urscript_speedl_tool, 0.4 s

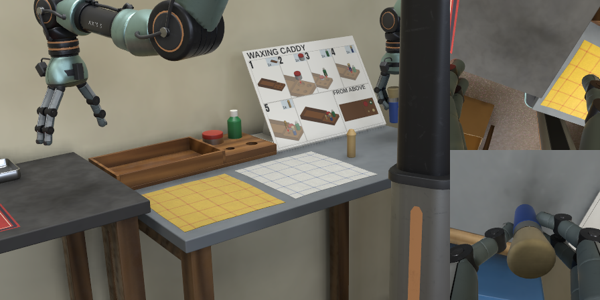R 456 408 1725, 0 100 0, -79 0 61, 20, tips 0 -19 145, 12 20 146, -12 17 145. L -321 303 1223, 0 100 0, 60 0 80, 126, tips 0 75 145, 12 -74 147, -12 -74 147. Base. Camera 510, -2 29 96, 100 5 0

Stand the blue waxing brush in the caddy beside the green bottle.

speedl(in_tool([0.157, 0.145, -0.081, 0.01, -0.02, -0.14]), a=5) # right
rq_move(245) # right
set_thumb([0.000, 0.001, -0.001]) # right
set_index([0.000, 0.004, 0.002]) # right
set_middle([0.000, 0.000, 0.000]) # right
speedl(in_tool([0.001, 0.000, 0.000, 0.00, 0.00, 0.00]), a=5) # left
rq_move(0) # left
set_thumb([0.000, 0.000, 0.000]) # left
set_index([0.000, 0.000, 0.000]) # left
set_middle([0.000, 0.000, 0.000]) # left
set_base([0.000, 0.000, 0.000])
